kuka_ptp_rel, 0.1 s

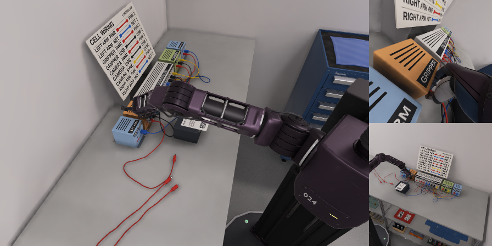R joints 113 56 134 62 -18 36 -80, 163 -711 54, 4 -5 -100, -84 -54 0, 5, tips 6 28 104, 18 46 106, 8 47 105, -8 36 47, -19 35 42. Torso joints 685. Base. Camera 548 -50 831, -46 -50 -73, -74 68 0

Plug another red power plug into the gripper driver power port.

PTP_REL {A1 0.82, A2 -0.42, A3 -0.96, A4 1.63, A5 -0.01, A6 -1.08, A7 0.16}
GRIP(0.0)
